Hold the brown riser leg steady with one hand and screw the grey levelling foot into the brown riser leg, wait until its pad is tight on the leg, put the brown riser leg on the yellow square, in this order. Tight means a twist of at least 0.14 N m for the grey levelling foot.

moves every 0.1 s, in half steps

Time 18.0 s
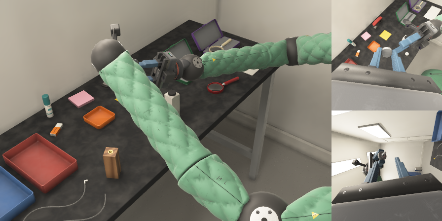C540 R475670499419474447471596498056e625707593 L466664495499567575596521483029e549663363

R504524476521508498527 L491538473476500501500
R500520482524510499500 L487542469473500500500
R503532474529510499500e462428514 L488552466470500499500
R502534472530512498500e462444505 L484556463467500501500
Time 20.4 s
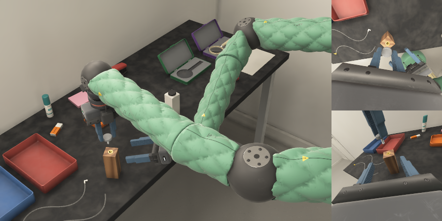C540 R469720470403521506509511599072e577678576 L454707472500600500589500545029e549651385

R484524503522510500500
R490512503513506500500
R498502501506504499500
R502496499
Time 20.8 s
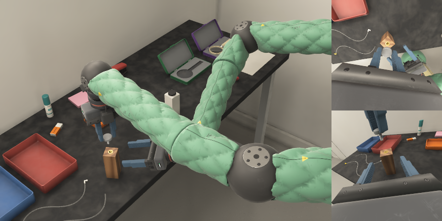C540 R467724471403521514514500599072e574679572 L454707472500600500589500545029e549651385

R503496496500500500500
hold
R489504501
R470514503
R452522506e484508477 L504502498
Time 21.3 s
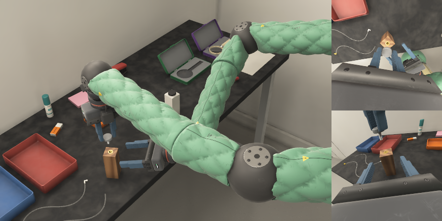C540 R464725471403521514514500599072e573680571 L454707472500600500589500545029e549651385

R443526506e479508470 L504514498
R445524507e481510469 L504524500
R456520506e484512472 L506532499
R470512503 L506526499
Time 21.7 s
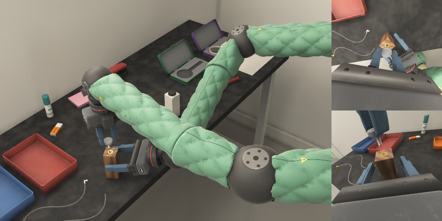C540 R453731473403521514514500599072e570681567 L454712472500600500589500545029e549654386

R481508503 L505518497
R491502500 L504508498501500502500
hold
hold
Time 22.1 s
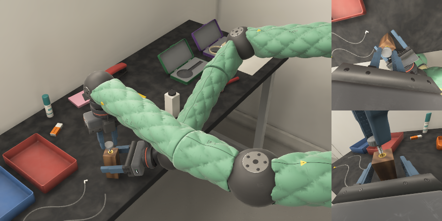C540 R449733473403521514514500599072e570681566 L454716472500600500589500545029e549655386

R502496499500500500460
R502496499500500500460
R502496499500500500460
R503496496500500500460
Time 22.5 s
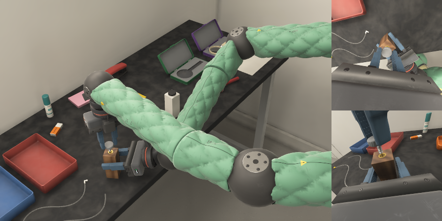C540 R449733474403521514514500599040e570681566 L454716472500600500589500545029e549655386

R503496496500500500460
R503496496500500500490
R502496499500500500490
R502496499500500500490
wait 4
L505496497
L506498499
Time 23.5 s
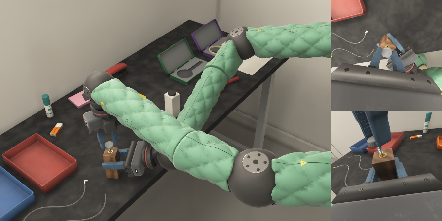C540 R449733473403521514514500599040e570681566 L454716472500600500589500545029e549656386

L506502499
L506504499
L506504499
L504502498
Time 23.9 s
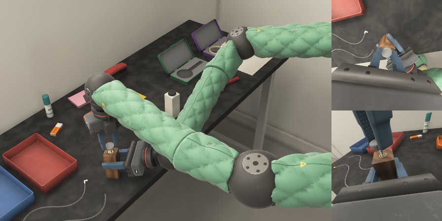C540 R449733473403521514514500599040e570681566 L455717473500600500589500545029e549656385

L505496497
hold
hold
hold
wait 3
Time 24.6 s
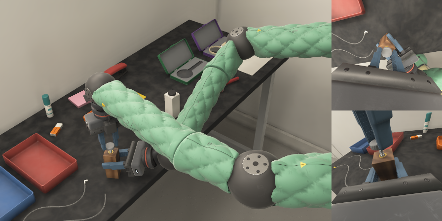C540 R449733473403521514514500599040e570681566 L455717473499600500589500545029e549656385

L504496498500522500500
L504498498500554500500
L504498498500572500500
L504500498500578500500
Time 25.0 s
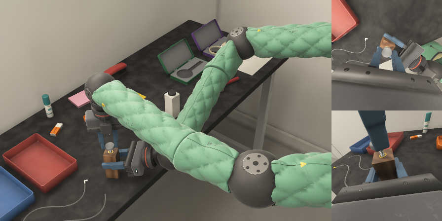C540 R449733473403521514514500599040e570681566 L455717473500600500599500515029e549657386

L503500496500578500500
L503500496500578500500
L503498496500578500500
L504498498500578500500
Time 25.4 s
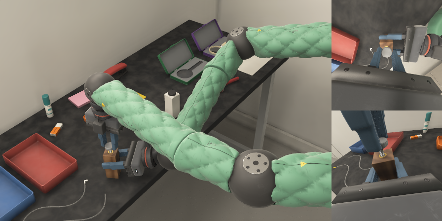C540 R449733473403521514514500599040e569681566 L455717473500600500591500459029e549657386

L504500498500578500500
L504498498500578500500
L503498496500578500500
L501500497500578500500
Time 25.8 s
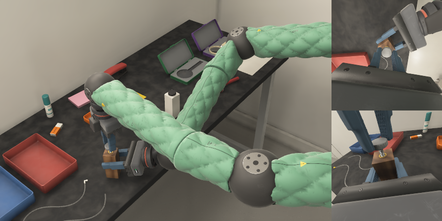C540 R449733474403522514514500599040e570681566 L455717473500600500555500417029e550657386

L502498499500578500500
L504498498501578502500
L504498498501580502500
L504498498500578500500
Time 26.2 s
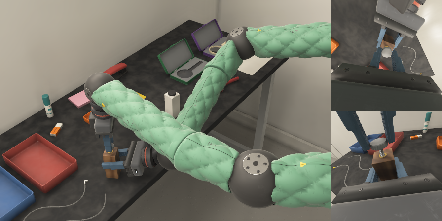C540 R449733474403521514514500599040e569681566 L455717473500600500494500400029e550657386

L502498499500578500500
L502498499500578500500
L504498498501578502500
L504498500501578502500
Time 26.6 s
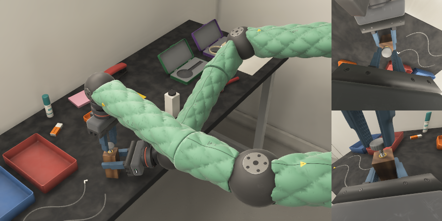C540 R449733474403521514514500599040e570681566 L455717473500600500441499419029e550657387

L504498498502578499500
L504498500500580500500
L504498500501580502500
L504498500500578500500
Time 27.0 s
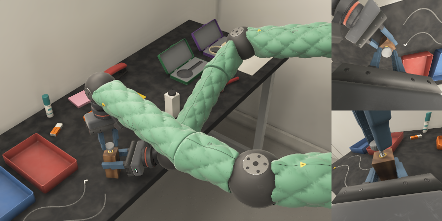C540 R449733474403521514514500599040e570681566 L455717473500600500407500464029e550657386

L504496500502578499500
L504496500502578499500
L504498500502580499500
L504498500501576502500
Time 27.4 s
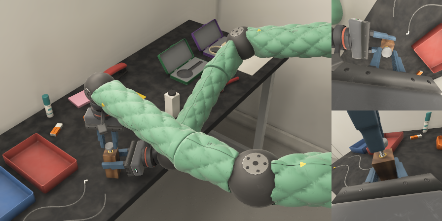C540 R449733474403521514514500599040e570681566 L455717473500600499402500521029e550657387

L504498500501576502500
L504496500502578499500
L504496500502578499500
L506498499500578500500
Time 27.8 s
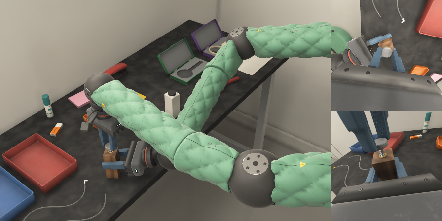C540 R449733474403521514514500599040e570681566 L455717473500600500429500570029e550657387

L506498499500576500500
R503496496 L506498499500578500500
L504498500502578499500
L504498498502578499500
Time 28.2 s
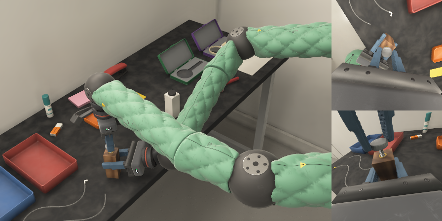C540 R449733474403521514514500599040e570681566 L455717473500600500478500597029e550657386

L504498500500578500500
L506498499501578502500
L505498497500578500500
L504498498502568499500
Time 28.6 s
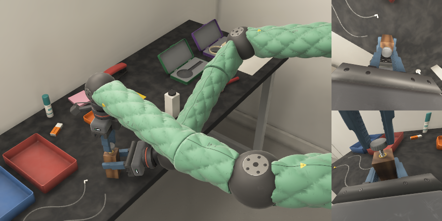C540 R449733473403521514514500599040e570681566 L455717473500600500527500596029e550657386

L504498498500550500500
L504498498500532500500
hold
hold
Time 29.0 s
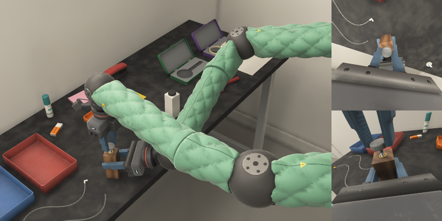C540 R449733473403521514514500599040e570681566 L455717473500600500551500586029e550657386

hold
L505496497500500500515
L505496497500500500508
hold
L504496498
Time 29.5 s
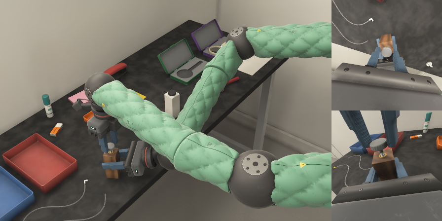C540 R449733473403521514514500599040e570681566 L455718473500600499551500586037e550657386

hold
hold
L504496498501474502500
L504496498501430502500
L505496496502400499500e507504537
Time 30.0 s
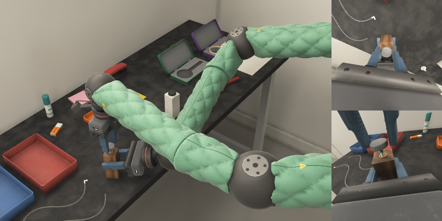C540 R449733473403521514514500599040e570681566 L455717473499600500531500595037e550658386

L505496497502388499500
L504496498500388500500
L504498500500388500500
L504498498500388500500e509504540
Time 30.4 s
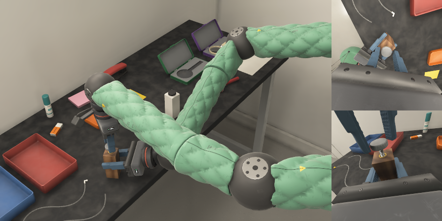C540 R449733473403521514514500599040e570681566 L455718473500600500452500588037e550660387

L505498496500386500500
L504494498500388500500
L505496497500386500500e507504541
L504496498500388500500
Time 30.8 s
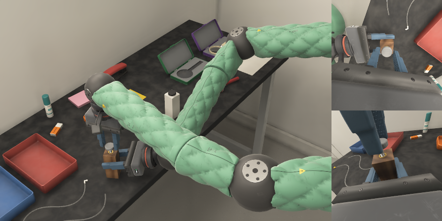C540 R449733473403521514514500599040e570681566 L455718473500600500403500524037e550661387

L503496496500388500500
L504496500500386500500
L505498497500386500500e509502536
L505498497500388500500
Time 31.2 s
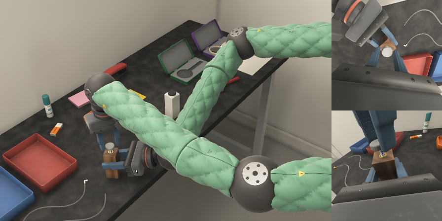C540 R449733473403521514514500599040e570681566 L455718473500600500416500446037e551663388

L503496496500386500500
L504496498500388500500
L504496498501390502500e507502537
L506496499501388502500
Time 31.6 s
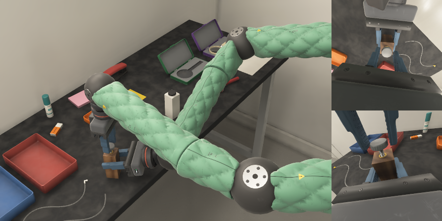C540 R449733473403521514514500599040e570681566 L455718473500600500482500402037e551665388

L505496497500388500500
L504498498502390499500e507498541
L504496498500388500500
L503494496500386500500
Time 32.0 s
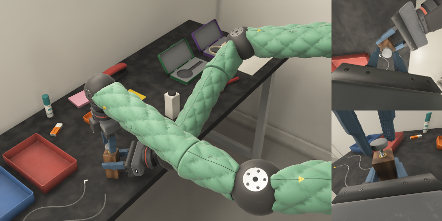C540 R449733473403521514514500599040e570681566 L455718473500600500560500420037e552667389

L506496499500386500500
L505498497501388502500e504498536
L504498500501388502500
L503496496500388500500
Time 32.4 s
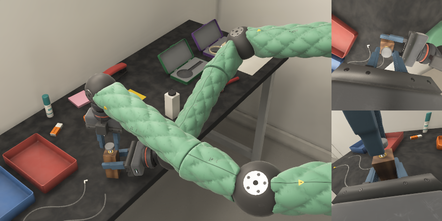C540 R449733473403521514514500599040e570681566 L455718473500600500599500490037e553669390

L506496499500388500500
L504496498500412500463
hold
L504496498500516500500
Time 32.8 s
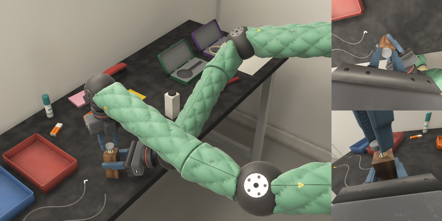C540 R449733473403521514514500599040e570681566 L455718473500600500589500546031e554672392

L505496497501570502500e494474521
L505496497501602502500
L503496496500612500500
L504496498500614500500
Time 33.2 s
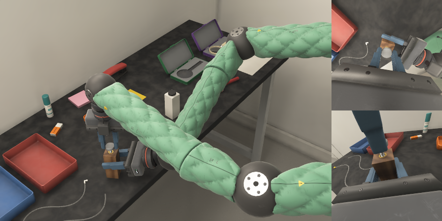C540 R449733473403521514514500599040e570681566 L455718473500600500599500484029e553669390

L504496498500612500500
L504496498500616500500e502476526
L504496498501612502500
L504496498501614502500
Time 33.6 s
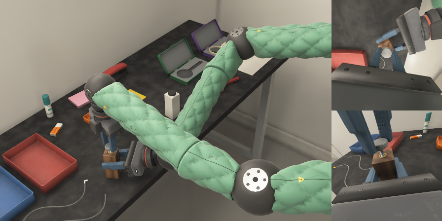C540 R449733473403521514514500599040e569682566 L455718473500600500564500423029e552667389

L504496498500614500500
L504496498500614500500e503476530
L504496498501616502500
L504496498503614501500
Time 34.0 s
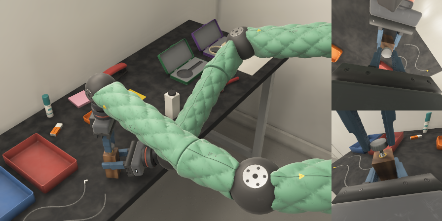C540 R449733474403521514514500599040e570681566 L455718473500600499486499401029e551664388

L504496498500614500500
L504496498500614500500
L504496500502614499500e502482535
L504496498502614499500
